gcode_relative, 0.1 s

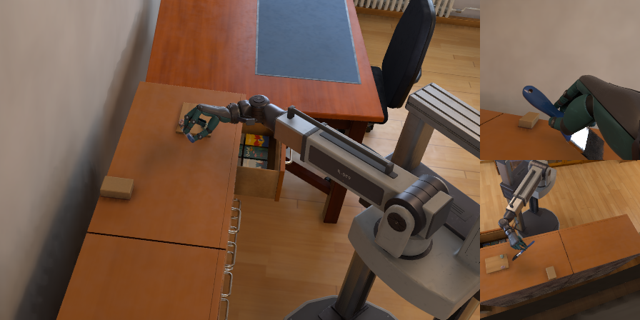R 304 -640 151, 81 -2 -58, 43 -66 62, 17, tips 15 27 125, 20 58 122, 4 59 122, -8 29 71, -17 31 62. Camera 1129 422 1360, -50 -51 -70, -76 64 9

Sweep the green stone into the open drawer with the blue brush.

G91 G1 X-4.0 Y-8.4 Z4.9 A2.2 B-2.4 C-2.8 S2.1
